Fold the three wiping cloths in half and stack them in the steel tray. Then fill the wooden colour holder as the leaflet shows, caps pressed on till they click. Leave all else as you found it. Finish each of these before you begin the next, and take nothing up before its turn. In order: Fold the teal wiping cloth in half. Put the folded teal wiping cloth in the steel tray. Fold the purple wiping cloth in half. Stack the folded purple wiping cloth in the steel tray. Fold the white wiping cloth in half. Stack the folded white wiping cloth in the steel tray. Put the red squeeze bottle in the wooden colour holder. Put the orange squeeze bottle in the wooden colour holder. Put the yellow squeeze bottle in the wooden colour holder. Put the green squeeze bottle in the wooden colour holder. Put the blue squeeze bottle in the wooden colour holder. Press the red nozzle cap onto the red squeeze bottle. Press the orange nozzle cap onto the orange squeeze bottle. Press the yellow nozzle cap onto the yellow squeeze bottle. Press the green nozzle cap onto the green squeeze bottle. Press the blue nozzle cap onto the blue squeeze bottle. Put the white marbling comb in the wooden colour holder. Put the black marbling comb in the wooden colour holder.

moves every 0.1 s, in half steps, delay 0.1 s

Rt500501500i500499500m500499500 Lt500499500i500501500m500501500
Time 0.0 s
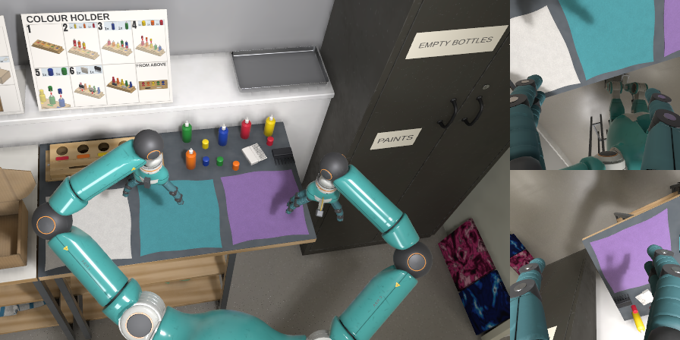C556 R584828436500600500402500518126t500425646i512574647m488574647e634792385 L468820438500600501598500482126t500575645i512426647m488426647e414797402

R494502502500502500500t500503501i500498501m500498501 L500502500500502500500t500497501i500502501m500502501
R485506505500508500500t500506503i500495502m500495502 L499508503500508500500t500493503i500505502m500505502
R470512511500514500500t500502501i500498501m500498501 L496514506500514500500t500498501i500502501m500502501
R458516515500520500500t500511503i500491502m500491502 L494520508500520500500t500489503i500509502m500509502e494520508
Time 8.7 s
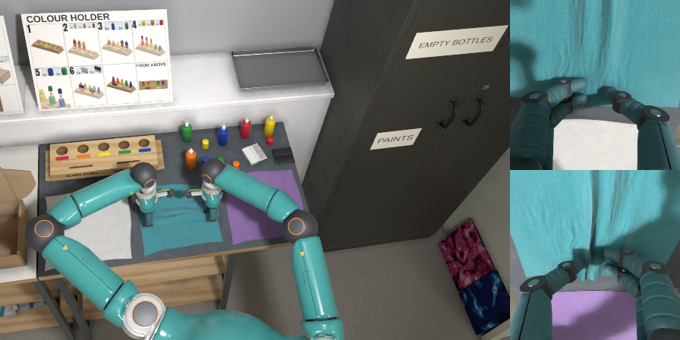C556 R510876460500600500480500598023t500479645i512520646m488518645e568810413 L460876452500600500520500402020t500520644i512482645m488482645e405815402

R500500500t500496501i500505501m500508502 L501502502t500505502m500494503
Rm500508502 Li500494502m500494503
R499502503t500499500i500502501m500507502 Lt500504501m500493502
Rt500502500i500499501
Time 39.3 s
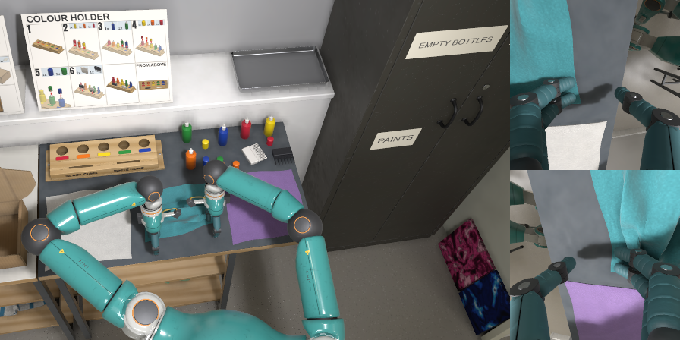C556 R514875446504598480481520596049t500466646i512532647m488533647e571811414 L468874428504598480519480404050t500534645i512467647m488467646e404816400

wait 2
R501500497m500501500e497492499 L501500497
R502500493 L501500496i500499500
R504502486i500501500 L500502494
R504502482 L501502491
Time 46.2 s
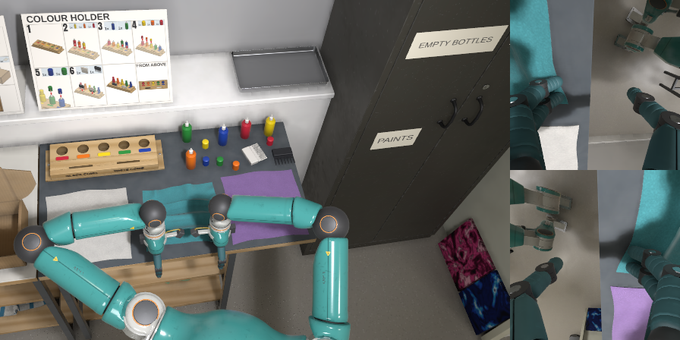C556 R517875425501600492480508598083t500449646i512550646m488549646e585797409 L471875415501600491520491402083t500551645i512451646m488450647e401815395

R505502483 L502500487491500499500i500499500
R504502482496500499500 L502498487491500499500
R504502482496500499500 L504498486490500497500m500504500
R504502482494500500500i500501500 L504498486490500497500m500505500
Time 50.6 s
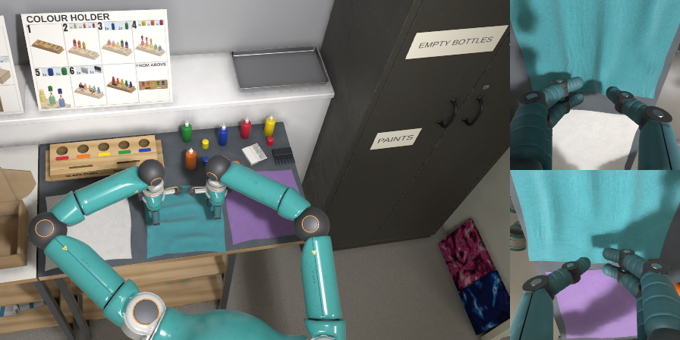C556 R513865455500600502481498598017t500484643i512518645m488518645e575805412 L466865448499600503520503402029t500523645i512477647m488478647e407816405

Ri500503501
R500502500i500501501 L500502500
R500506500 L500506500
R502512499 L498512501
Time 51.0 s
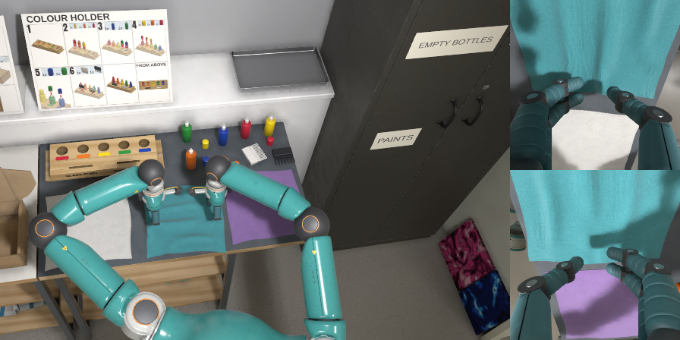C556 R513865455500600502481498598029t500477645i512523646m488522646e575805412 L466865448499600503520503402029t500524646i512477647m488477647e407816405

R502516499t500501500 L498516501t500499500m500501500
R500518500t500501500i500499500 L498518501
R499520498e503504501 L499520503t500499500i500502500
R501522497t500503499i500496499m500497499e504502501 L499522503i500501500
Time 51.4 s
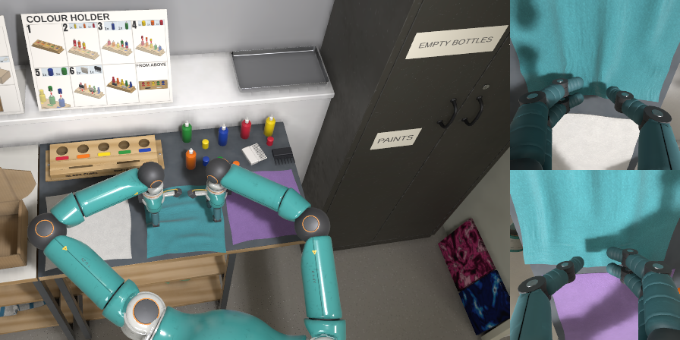C556 R513868455500600502481498598028t500477645i512523647m488522646e575806413 L465868448499600503520503402028t500523646i512477647m488478647e406816404

R502522499t500500501i500499500m500499500e504504501 L501522502
R502522499t500499500 L500520500
R499520498 L500520500
R500518500 L498518501
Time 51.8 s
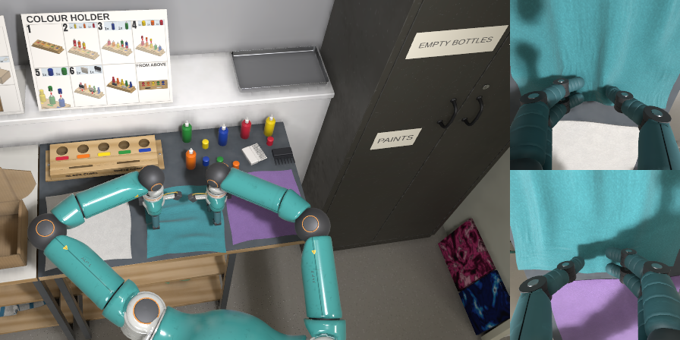C556 R514873455500600502481498598027t500477645i512521647m488521646e576807413 L465873449499600503520503402027t500523646i512478647m488478647e406817405

R500516500 L500514500e499496498
R500512500 L500510500
R500508500 L500506500
L500506500
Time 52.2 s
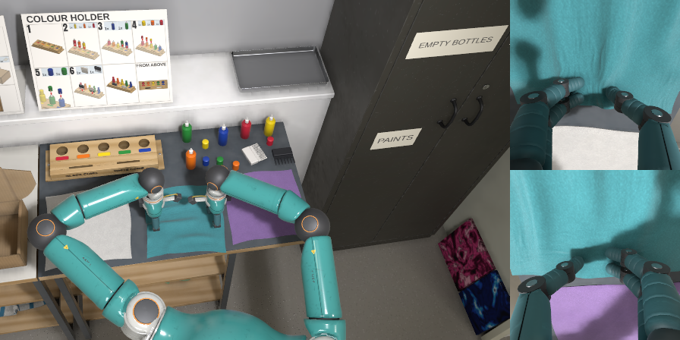C556 R514876455500600502481498598027t500477645i512521647m488521646e576809414 L465876449499600503520503402027t500523646i512478647m488478647e406817404

Rt500500501
Li500500499
hold
Rt500501500i500498500m500499500 Lt500499500i500502499m500502500
Rt500505500i500495500m500496500 Lt500495500i500504500m500505500
hold
Ri500495500m500496500 Lt500498500i500504501m500505500
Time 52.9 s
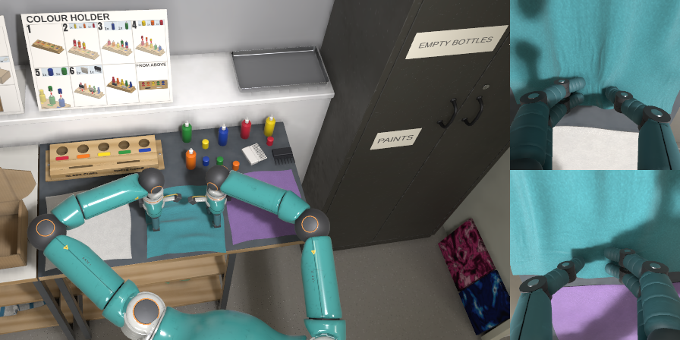C556 R514876455500600502480498598024t500478646i512519647m488520646e576809414 L465876448499600503520503402025t500522646i512481646m488479647e406817404

Rt500499500m500496500 Lt500501500i500504501m500506500
Rt500510497i500494498m500495499 Lt500490497i500506498m500507498
Rt500522491i500486494m500487495 Lt500477491i500514494m500516494
Rt500530486i500480491m500481492 Lt500468484i500520490m500522490
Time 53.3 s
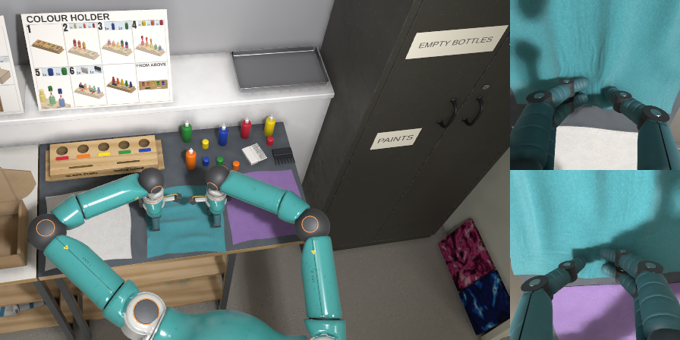C556 R514876455500600502480498598014t500483645i512513646m488514646e576809414 L465876449499600503520503402015t500518645i512486646m488485646e406817404

Rt500520490i500485494 Lt500478489i500517493m500517493
Rt500506498i500494498m500494498 Lt500490496i500510497m500510497
Rt500484508i500511505m500511505 Lt500497500i500506498m500506498
Lt500501502i500503499m500503499
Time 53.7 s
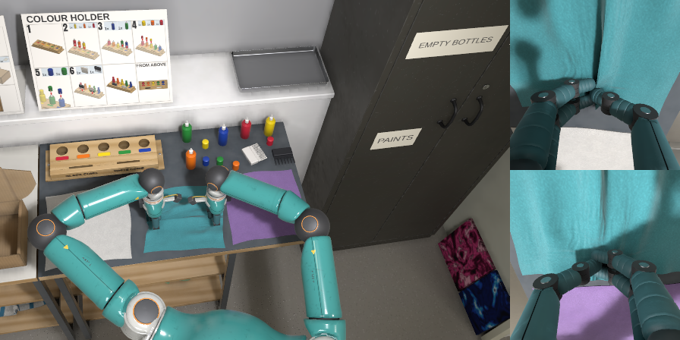C556 R514877455500600502481498598000t500499639i512504642m488504642e576809414 L466876449499600503520503402000t500502639i512492644m488492644e406817404

Lt500504503i500501500m500501500
Lt500505504i500500501m500498502
Rt500495502i500504501m500504502 Lt500506503i500499501
R500500500t500495502 L500500500t500505503i500499501m500498501
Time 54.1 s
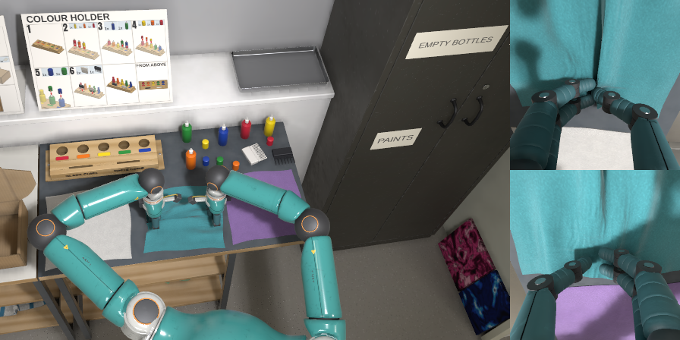C556 R513876455500600502481498598009t500487644i512513646m488513646e576809414 L465876449499600503520503402000t500505642i512492645m488493645e406817404

Rm500503501 Li500499501m500498501
Rt500496501i500501500 Lt500503502i500498501
Rt500496501i500499500m500502500 Lm500498501
hold
Rm500499500 Lm500498501
Rm500499500 Li500499501
Lt500496499i500503500m500502500
Lt500491496i500507498m500506498
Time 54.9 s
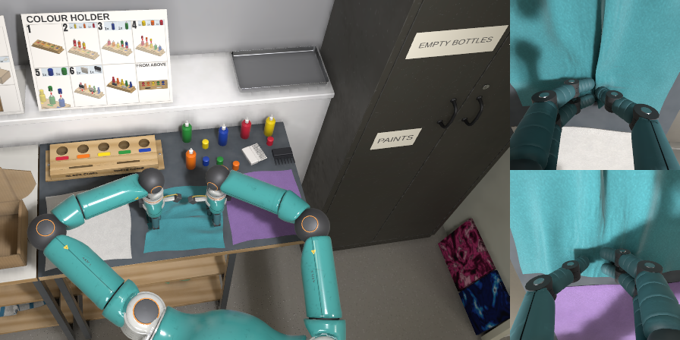C556 R513876455500600502481498598014t500484646i512514647m488515647e576809414 L465876449499600503520503402000t500509644i512491646m488493645e406817404

Lt500488494i500510496m500509496
Rt500498501 Lt500489495
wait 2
Rm500499500 L500500500i500509496
R500500500t500494501i500504500m500503500 L500498500
R500496500t500486501i500510500m500510500 L500494500
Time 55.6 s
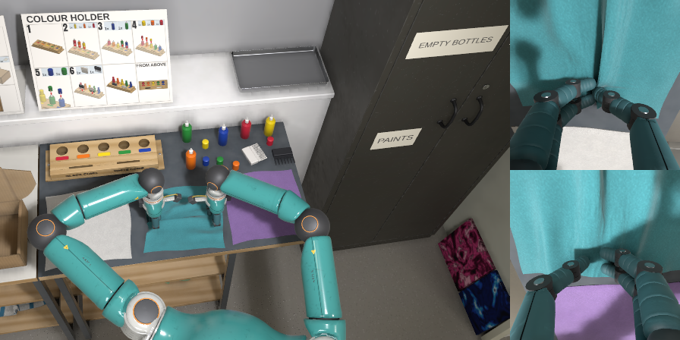C556 R513876455500600502481498598013t500484646i512514647m488515647e576809414 L465876449499600503520503402000t500505643i512493646m488494645e406817404

R501494502t500485500 L500490500
R501492502m500506500 L500488500
R499492503t500500499 L500486500t500493497m500507498
R499490503t500504500 L500486500
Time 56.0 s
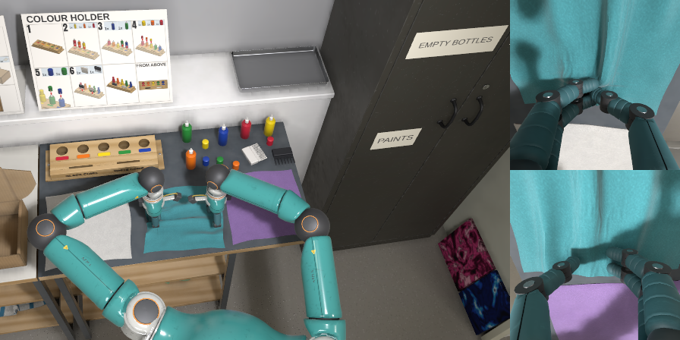C556 R514875455500600502480498598036t500470646i512523647m488524647e576809414 L465874449499600503520503402000t500502642i512496644m488496644e406817404

R500490500t500505500 L501486502i500507498
R500492500 L501488502i500507497m500507497
R500494500 L500490500t500492496
R498496501 L500492500i500507497m500508497
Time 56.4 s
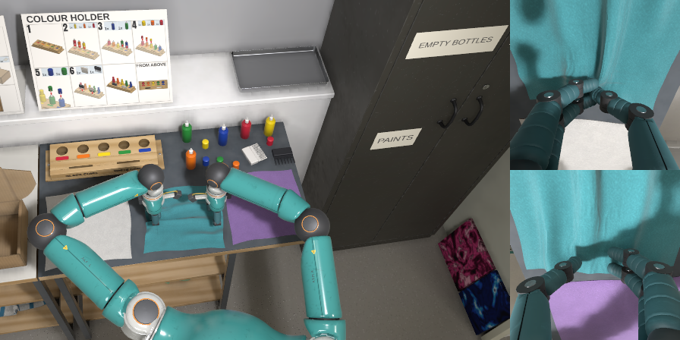C556 R514873455500600502481498598032t500475646i512524647m488524647e576808413 L465871449499600503520503402000t500502642i512497645m488497645e406816404

R498496501 L500494500
R500498500
Lt500494497i500506497m500506497
R500500500 Lt500497499i500503499m500503499
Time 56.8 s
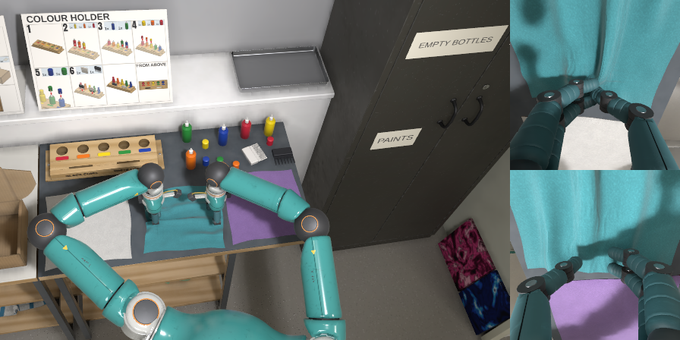C556 R513872456500600502481498598032t500475646i512524647m488524647e575808413 L465870449499600503520503402000t500502643i512497645m488497645e406816404

Lt500503500i500497500m500497500
Lt500514502i500488502m500487502
Lt500520502i500482501m500482501
Lt500518502i500484501m500484501
Lt500510501
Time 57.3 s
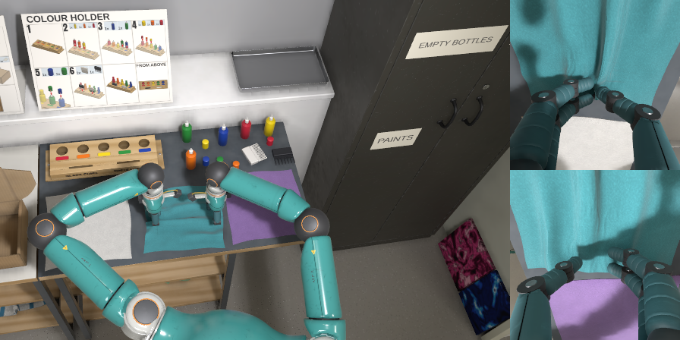C556 R513872456500600502481498598032t500475646i512524647m488524647e575808413 L465870449499600503520503402009t500514644i512487646m488487646e406816404

hold
Li500499500m500499500
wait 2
L500502500
L500504500t500499500
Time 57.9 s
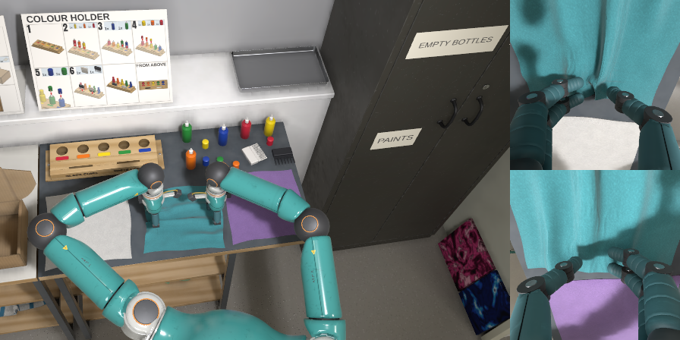C556 R513872456500600502481498598032t500475646i512524647m488524647e575808413 L465870449499600503520503402029t500524645i512478646m488478647e406816404

L500508500
L500512500
L499514498
L499516498
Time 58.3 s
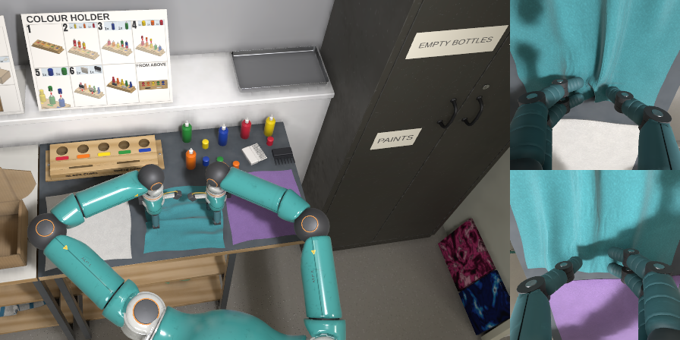C556 R513872456500600502481498598032t500475646i512524647m488524647e575808413 L465872449499600503520503402028t500523645i512478646m488478647e406817404

L500514500
L502512499
L502510499
L500508500
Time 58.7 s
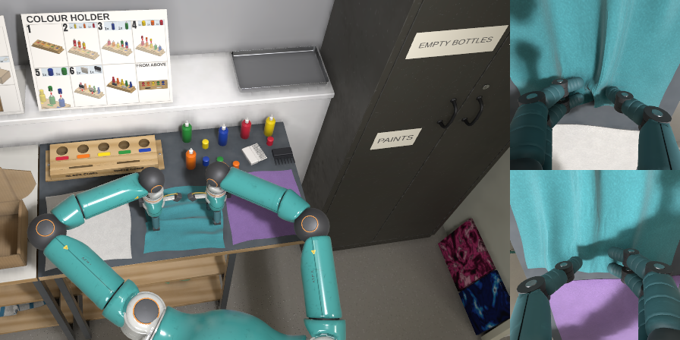C556 R513872456500600502481498598032t500475646i512524647m488524647e575808413 L466875448499600503520503402028t500523645i512478646m488478647e406817404

hold
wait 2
Lt500495500i500504500m500505500
hold
Lt500495500i500504500m500505500
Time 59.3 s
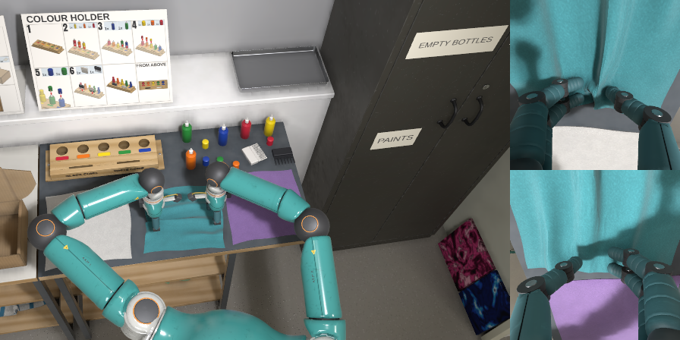C556 R513872456500600502481498598032t500475646i512524647m488524647e575808413 L466876448499600503520503402026t500522645i512478646m488479647e406818404

Lt500495500i500504500m500505500
Lt500495500i500504500m500505500
Lt500495500i500504500m500505500
Lt500495500i500504500m500506500
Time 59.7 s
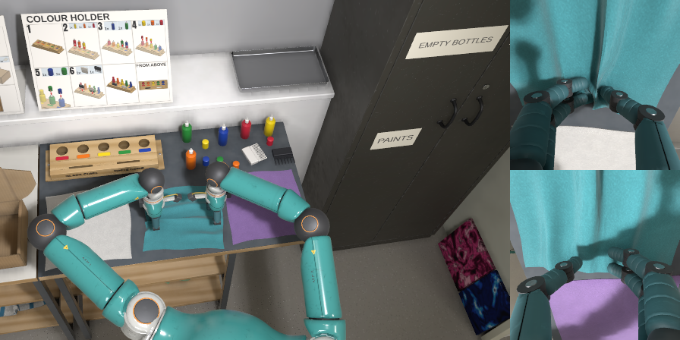C556 R513872456500600502481498598032t500475646i512524647m488524647e575808413 L466876449499600503520503402014t500515645i512483646m488484647e406817404

Lt500495500i500504500m500506500
Lt500495500i500505500m500506499
Lt500495500i500505500m500507499
Lt500495500i500505500m500506499
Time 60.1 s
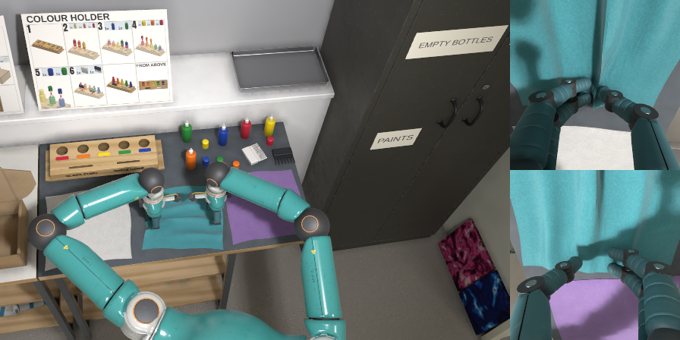C556 R513872456500600502481498598032t500475646i512524647m488524647e575808413 L465875449499600503520503402004t500510646i512488647m488489647e406817404

Lt500494500i500505500m500506500
Lt500498499i500506499m500507499
L500502500i500507499m500507499
Li500508499m500503499
